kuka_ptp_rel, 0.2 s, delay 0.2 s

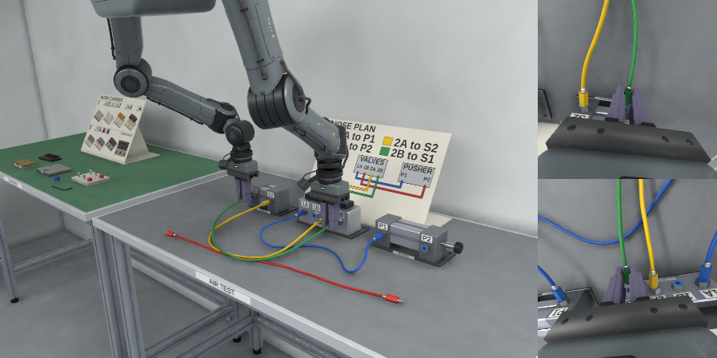R joints 9 7 -31 63 -26 -65 43, 385 -117 53, -1 0 -100, -19 98 0, 13. L joints 1 24 -31 76 -40 -57 78, 324 218 54, 0 0 -100, -17 98 0, 13. Torso joints 772. Base. Camera -451 -1077 591, 53 79 -30, 82 -57 -5

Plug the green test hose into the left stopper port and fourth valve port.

R: PTP_REL {A1 1.20, A2 -0.53, A3 0.21, A4 -1.48, A5 0.02, A6 0.20, A7 -0.40}
R: GRIP(0.4)
L: PTP_REL {A1 1.06, A2 -0.44, A3 0.55, A4 -1.00, A5 -0.69, A6 -0.11, A7 -0.26}
L: GRIP(0.4)
